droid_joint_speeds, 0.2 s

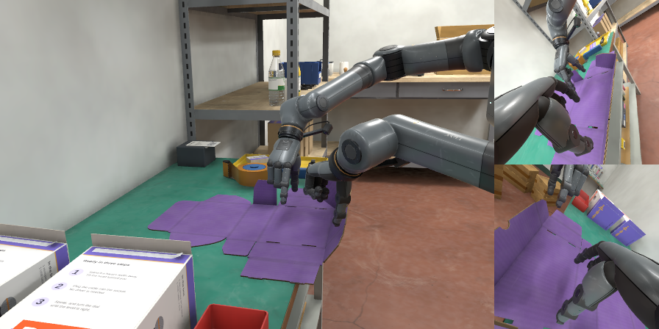R joints 74 43 -82 89 103 -39 -30, 590 16 828, 1 3 -100, 17 98 3, 61, tips 17 -6 124, 28 99 125, 6 44 75, -13 40 67. L joints -6 63 -11 133 70 -47 -15, 470 198 864, 16 -17 -97, -60 77 -23, 46, tips 17 -4 123, 27 -89 124, 6 -44 75, -13 -41 66. Torso joints 609. Base. Camera 365 1070 1199, 29 -92 -27, -96 -29 -3

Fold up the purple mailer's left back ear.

[-0.20, -0.38, -0.03, -0.45, 0.00, -0.03, -0.39, 0.36, 0.000, 0.000, 0.000, 0.000, 0.000, 0.000, 0.000, 0.000, 0.000, 0.000, 0.000, 0.000, -0.61, -0.39, -0.10, 0.07, -0.87, 0.44, 0.32, 0.53, 0.000, 0.000, 0.000, 0.000, 0.000, 0.000, 0.000, 0.000, 0.000, 0.000, 0.000, 0.000, -0.002, 0.000, 0.000, 0.00]
